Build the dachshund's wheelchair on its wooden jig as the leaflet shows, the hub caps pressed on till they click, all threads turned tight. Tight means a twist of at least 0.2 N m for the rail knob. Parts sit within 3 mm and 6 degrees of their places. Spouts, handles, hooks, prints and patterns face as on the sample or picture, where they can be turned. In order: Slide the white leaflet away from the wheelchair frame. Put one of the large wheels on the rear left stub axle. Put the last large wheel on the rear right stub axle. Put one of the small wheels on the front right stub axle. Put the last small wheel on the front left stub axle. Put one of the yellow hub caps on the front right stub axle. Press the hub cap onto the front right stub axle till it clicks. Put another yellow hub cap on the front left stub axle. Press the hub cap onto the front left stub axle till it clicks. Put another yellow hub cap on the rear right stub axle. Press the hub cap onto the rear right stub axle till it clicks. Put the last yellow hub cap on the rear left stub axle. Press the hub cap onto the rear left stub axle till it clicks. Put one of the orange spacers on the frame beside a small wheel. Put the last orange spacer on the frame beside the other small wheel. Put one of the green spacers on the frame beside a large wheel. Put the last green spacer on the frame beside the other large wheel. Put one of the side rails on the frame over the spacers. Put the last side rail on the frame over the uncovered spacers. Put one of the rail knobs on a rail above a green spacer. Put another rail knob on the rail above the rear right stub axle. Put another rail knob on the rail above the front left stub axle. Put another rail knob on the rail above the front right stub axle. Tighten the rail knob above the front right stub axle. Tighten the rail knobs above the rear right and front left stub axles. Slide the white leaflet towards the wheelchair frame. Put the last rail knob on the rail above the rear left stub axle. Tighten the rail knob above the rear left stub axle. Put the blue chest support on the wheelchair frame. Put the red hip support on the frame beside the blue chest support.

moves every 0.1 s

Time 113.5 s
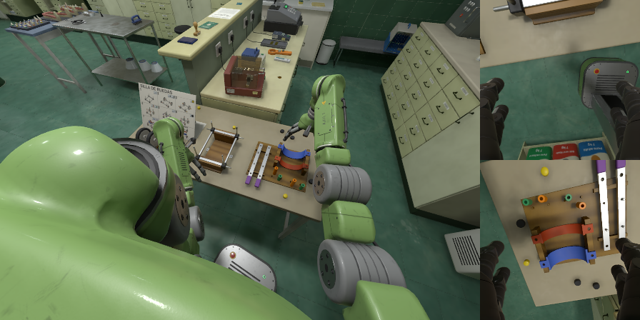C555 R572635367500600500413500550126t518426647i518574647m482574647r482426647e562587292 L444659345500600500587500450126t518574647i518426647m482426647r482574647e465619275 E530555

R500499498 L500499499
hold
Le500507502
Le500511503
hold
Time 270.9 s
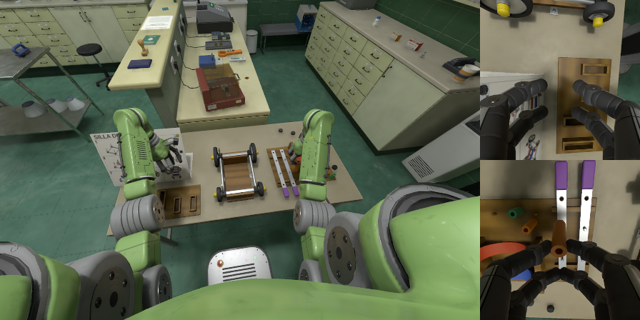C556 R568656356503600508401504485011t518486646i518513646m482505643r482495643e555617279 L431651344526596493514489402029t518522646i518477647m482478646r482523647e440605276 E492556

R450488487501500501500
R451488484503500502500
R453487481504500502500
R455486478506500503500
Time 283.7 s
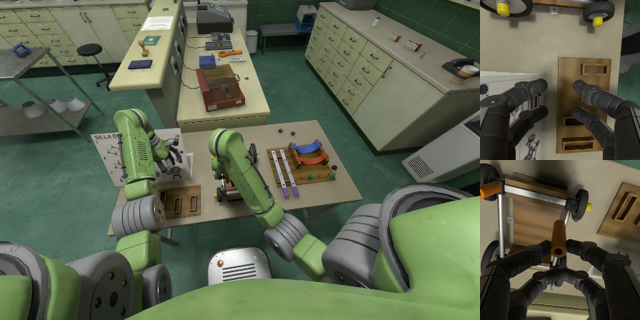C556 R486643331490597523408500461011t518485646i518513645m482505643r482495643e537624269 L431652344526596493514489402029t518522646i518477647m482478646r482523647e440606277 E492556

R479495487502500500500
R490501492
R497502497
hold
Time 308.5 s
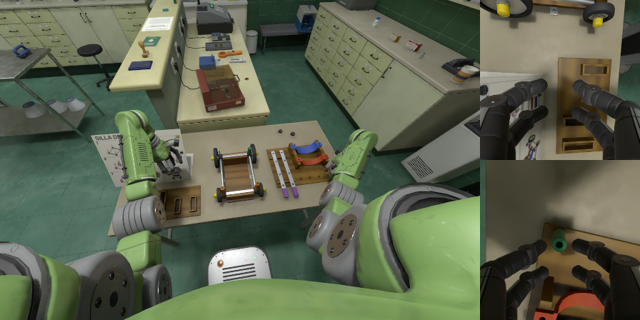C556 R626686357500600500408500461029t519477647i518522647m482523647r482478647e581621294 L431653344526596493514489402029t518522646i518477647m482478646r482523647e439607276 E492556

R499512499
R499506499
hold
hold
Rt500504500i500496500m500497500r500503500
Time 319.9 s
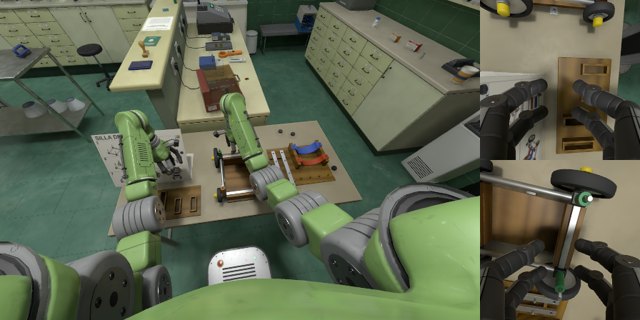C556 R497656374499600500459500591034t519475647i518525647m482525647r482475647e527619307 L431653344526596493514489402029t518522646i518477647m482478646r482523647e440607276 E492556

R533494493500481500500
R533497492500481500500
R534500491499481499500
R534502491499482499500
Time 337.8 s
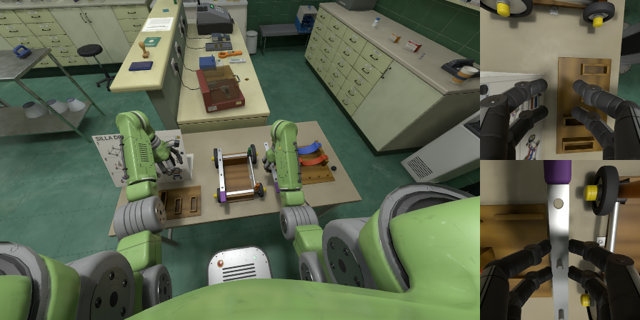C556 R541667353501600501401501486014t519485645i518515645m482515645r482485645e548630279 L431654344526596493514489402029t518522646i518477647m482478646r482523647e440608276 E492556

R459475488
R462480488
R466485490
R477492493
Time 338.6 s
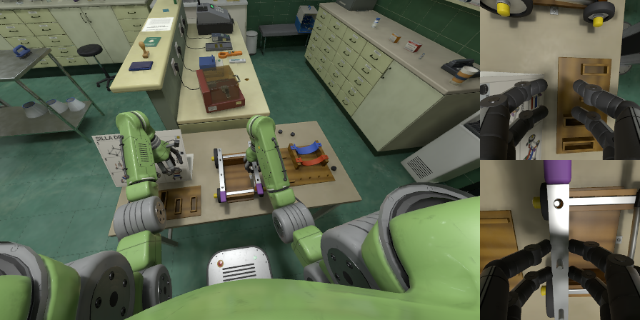C556 R521659347501600500401501486014t519485645i518515645m482515645r482485645e542624278 L431654344526596493514489402029t518522646i518477647m482478646r482523647e440608276 E492556

hold
hold
hold
R500500499
R501502499501499500500
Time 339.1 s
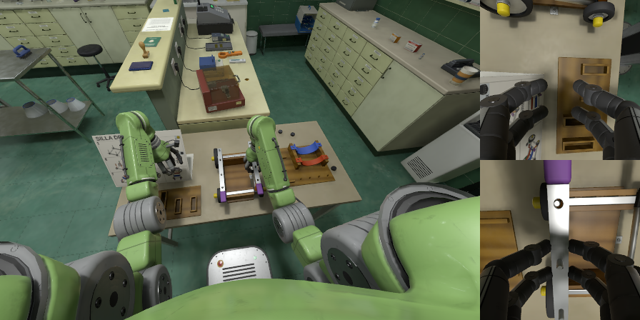C556 R521659347500600500401500486014t519485645i518515645m482515645r482485645e543624278 L431654344526596493514489402029t518522646i518477647m482478646r482523647e440608276 E492556

R502503499
R502503499e501501499
R501503499501500501500e501500499
R501503499e501501499
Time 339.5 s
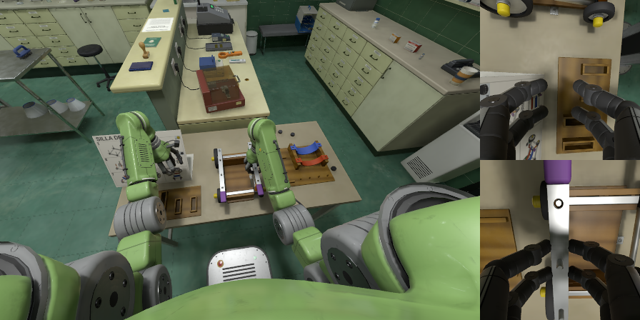C556 R521661347500600501401500485014t519485645i518515646m482515645r482485645e543626277 L431654344526596493514489402029t518522646i518477647m482478646r482523647e440608276 E492556

R501504499e500501500
R500504499e500500501
R500504499e500500500
R500504499e500500500
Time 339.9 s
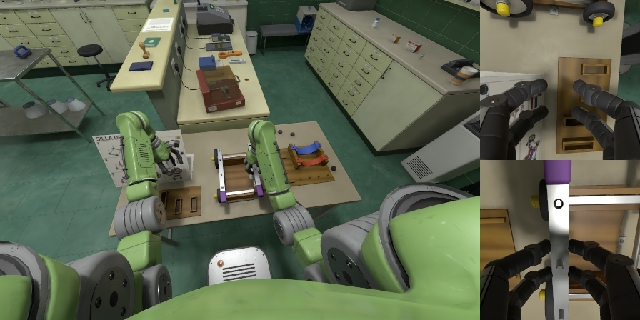C556 R521663347500600502401500485014t519485645i518515645m482515645r482485645e543626276 L431654344526596493514489402029t518522646i518477647m482478646r482523647e440609276 E492556

R501504499e500500500
R501504498e500499499
R500504498e500500500
R500504499e500502501
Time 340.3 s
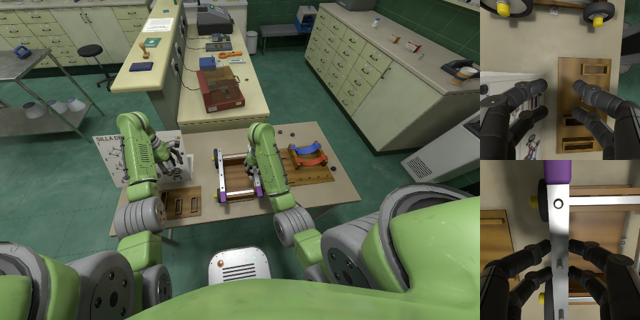C556 R521666347500600501401500485014t519485645i518515645m482515645r482485645e543626276 L431655344526596493514489402029t518522646i518477647m482478646r482523647e440609276 E492556

R501504499e500503502
R501504499e500502501
hold
R500500499
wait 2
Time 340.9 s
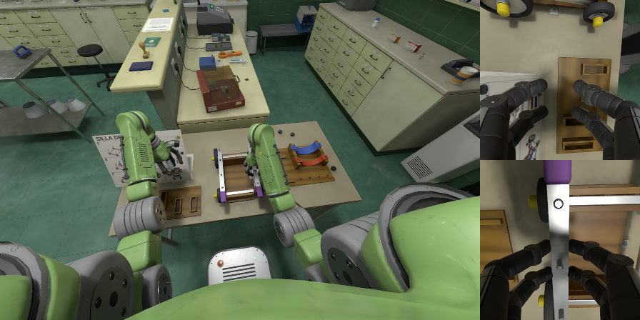C556 R521667347500600502401500485015t519484645i518515646m482515646r482484645e543627276 L431654344526596493514489402029t518522646i518477647m482478646r482523647e440608276 E492556

R500500499t500511496i500483493m500483493r500516493
Rt500501500i500499500m500499500r500501500
Rt500499500i500501500m500501500r500499500
Rt500499500i500501500m500501500r500499500
R501501499t500498500i500501500m500501500r500499500
Rt500498500i500502500m500502500r500498500
Rt500498500i500503500m500503500r500498500
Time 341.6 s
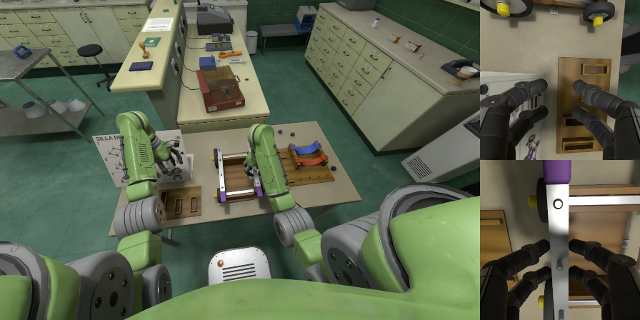C556 R521667347500600502401500485021t519481646i518518646m482518646r482481646e544627275 L431654344526596493514489402029t518522646i518477647m482478646r482523647e440608276 E492556

Ri500502500
Rt500499500i500503500m500503500r500498500
Rt500498500r500497500
R500496499i500502500m500502500
R500491499t500498501r500498501
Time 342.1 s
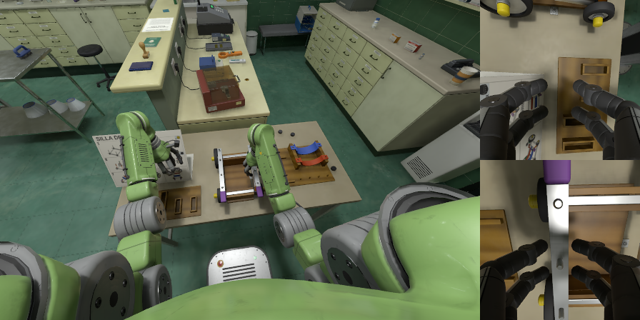C556 R521666347500600502401500485027t519478646i518522646m482522646r482478646e543627275 L431654344526596493514489402029t518522646i518477647m482478646r482523647e440608276 E492556

R500488499
R501487499i500501500
R501490499
R501495499
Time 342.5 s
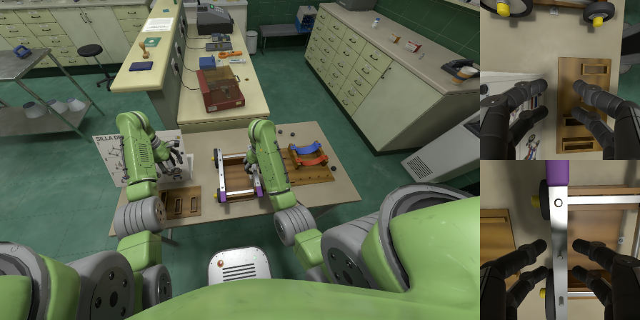C556 R521662347500600502401500485029t519477647i518523646m482522646r482477647e543624276 L431654344526596493514489402029t518522646i518477647m482478646r482523647e440608276 E492556

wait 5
R501500499
hold
hold
hold
R502493504499498499500 L501498499500501504500
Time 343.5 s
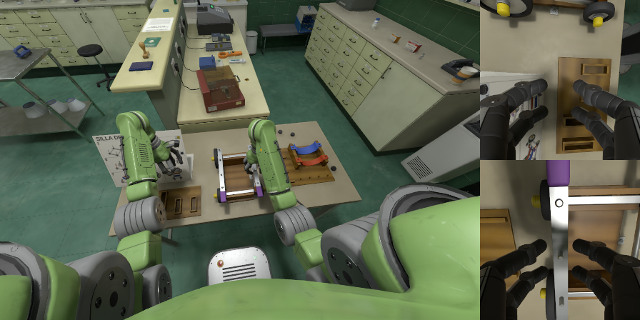C556 R521662347500600502401500485029t519477647i518523646m482522646r482477647e543624276 L431654344526596493514489402029t518522646i518477647m482478646r482523647e440608276 E492556

R505486511499496499500 L501496499501503508500
R512481519498492499500 L502494499502504512500
R520481524497488498500 L503494499502505516500
R527487528498486498500 L503493499501505517500
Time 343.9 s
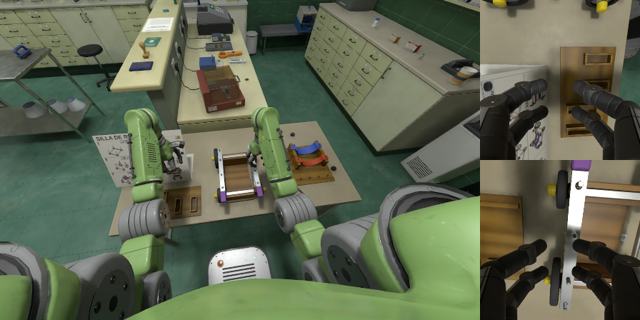C556 R526655355502600498404501473029t519477647i518523646m482522646r482477647e543616285 L431652344508599494510493401029t518522646i518477647m482478646r482523647e444608274 E492556

R530495529499486498500 L503493499501505517500
R529503527500487499500 L503494499502505516500
R524507523501488500500 L502494499502504514500
R517507517501491500500 L501495498501503510500
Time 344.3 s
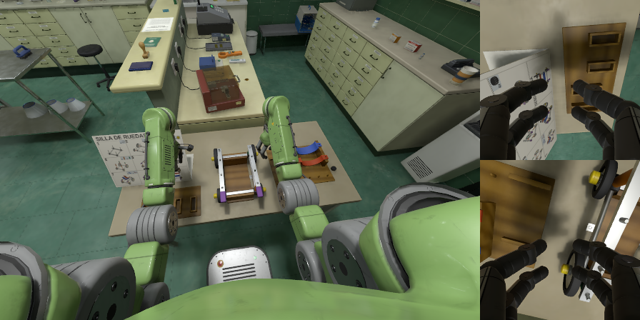C556 R538656367503600497411502455029t519477647i518523646m482522646r482477647e545612294 L431650344484599497504498400029t518522646i518477647m482478646r482523647e449609271 E492556

R510504510502494500500 L501497498500502507500
R504502504
hold
hold
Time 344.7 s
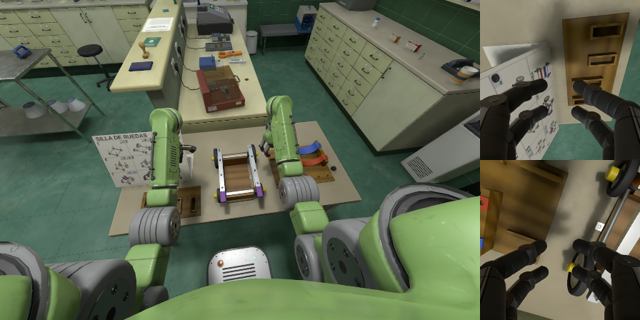C556 R541657370503600499414502450029t519477647i518523646m482522646r482477647e546613296 L431649344478597497503498400029t518522646i518477647m482478646r482523647e451609271 E492556

R500499499
L500499499
B504496500
B511488500
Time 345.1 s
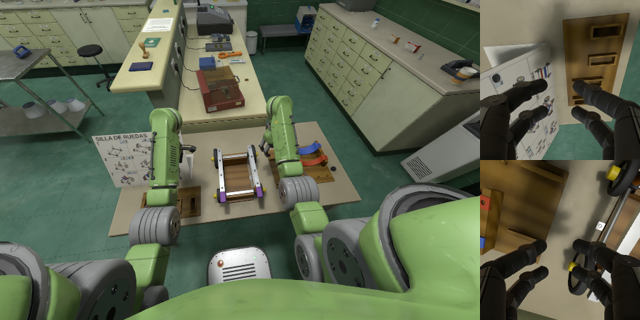C556 R541657371504600499413503450029t519477647i518523646m482522646r482477647e547613297 L432649344478598497503498400029t518522646i518477647m482478646r482523647e451609272 E492556

B520478500
R504502503499500500500 B527470501
R505503504 B533464501
B538459501
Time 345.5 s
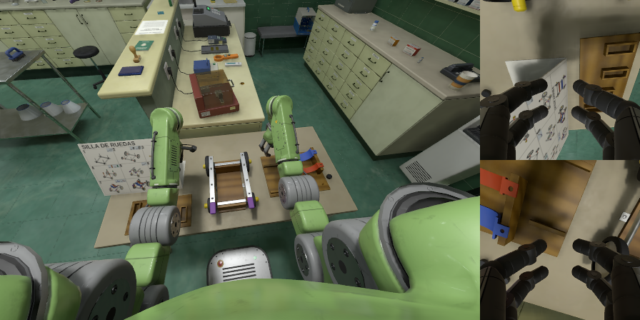C556 R541657371504600498413503450029t519477647i518523646m482522646r482477647e545613295 L432649344478598497503498400029t518522646i518477647m482478646r482523647e449609270 E492556

B541455500
B543453500
B543452501
B542454501
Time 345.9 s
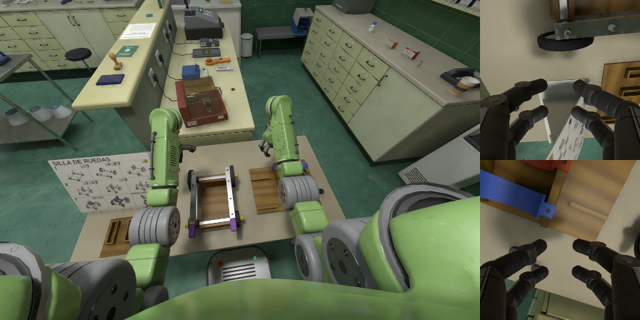C556 R540657370504600498413502450029t519477647i518523646m482522646r482477647e544613294 L431649344478598497503498400029t518522646i518477647m482478646r482523647e448609268 E492556

B540457501
B537461500
B531466501
B524473501
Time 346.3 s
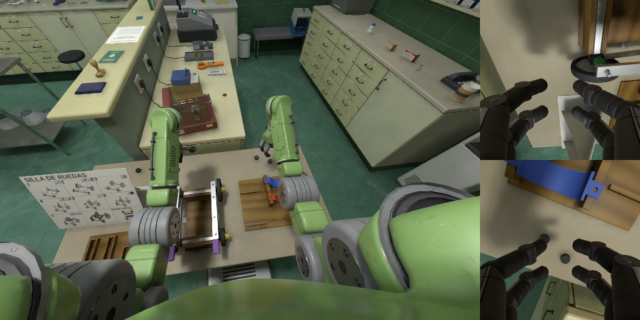C556 R540658369503600498413502450029t519477647i518523646m482522646r482477647e544613293 L431649343478597497503497400029t518522646i518477647m482478646r482523647e448608268 E492556

B517481500
B510489500
hold
hold
